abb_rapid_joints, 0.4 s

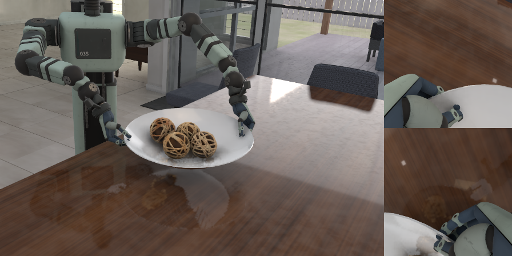R joints 79 8 99 61 46 10 72, 653 101 113, 54 83 -17, 0 -20 -98, 2, tips 12 33 103, 18 46 104, 0 51 105, -10 51 101. L joints 115 29 -18 62 -18 -16 96, 661 488 114, 70 -47 -54, -2 -77 64, 0, tips 15 -35 103, 18 -47 106, 3 -45 106, -10 -42 103. Torso joints 675. Camera 1929 -2 669, -90 22 -37, 22 97 5
T_ROB_R: MoveAbsJ [78.6,7.8,99.2,60.6,46.4,10.2,71.9], vmax, fine, tool0;
T_ROB_R: g_MoveTo 2.5;
T_ROB_R: Set_thumb [12.3,33.3,103.2];
T_ROB_R: Set_index [18.0,45.6,104.2];
T_ROB_R: Set_middle [0.4,51.2,104.6];
T_ROB_R: Set_ring [-10.1,50.9,101.1];
T_ROB_L: MoveAbsJ [115.5,28.7,-17.9,61.5,-18.3,-15.9,96.4], vmax, fine, tool0;
T_ROB_L: g_MoveTo 0.0;
T_ROB_L: Set_thumb [14.9,-34.9,102.9];
T_ROB_L: Set_index [18.0,-47.3,105.9];
T_ROB_L: Set_middle [3.4,-44.7,105.7];
T_ROB_L: Set_ring [-10.1,-42.2,102.5];
Set_torso [674.9];

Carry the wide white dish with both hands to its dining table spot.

T_ROB_R: MoveAbsJ [77.7,2.7,98.9,64.5,45.5,15.2,76.5], vmax, fine, tool0;
T_ROB_R: g_MoveTo 0.0;
T_ROB_R: Set_thumb [20.4,68.1,80.2];
T_ROB_R: Set_index [15.9,24.7,92.5];
T_ROB_R: Set_middle [3.6,36.5,97.1];
T_ROB_R: Set_ring [-9.6,47.3,99.9];
T_ROB_L: MoveAbsJ [120.1,35.2,-23.0,65.8,-21.7,-14.9,90.9], vmax, fine, tool0;
T_ROB_L: Set_thumb [15.9,-67.9,81.9];
T_ROB_L: Set_index [15.4,-21.2,91.2];
T_ROB_L: Set_middle [4.4,-29.7,96.7];
T_ROB_L: Set_ring [-8.7,-32.9,97.7];
